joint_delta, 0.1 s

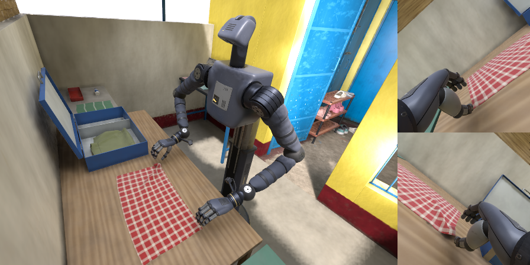R joints 5 54 -75 112 -68 -58 114, 379 -190 55, 59 9 -80, 79 13 60, 48, tips 15 15 124, 21 78 125, 3 78 125, -13 79 122, -28 80 110. L joints -39 17 6 110 -61 6 76, 373 285 56, 59 -7 -80, -80 10 -60, 47, tips 15 -16 125, 21 -78 125, 4 -78 126, -13 -79 121, -28 -80 109. Torso joints 821. Base. Camera 714 687 806, -49 -70 -52, -84 53 7

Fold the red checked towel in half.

R526519516558599512421501t500500500i500500500m500500500r500500500l500500500 L509666399556564330552501t500500500i500500500m500499500r501500500l500500500 B500500500
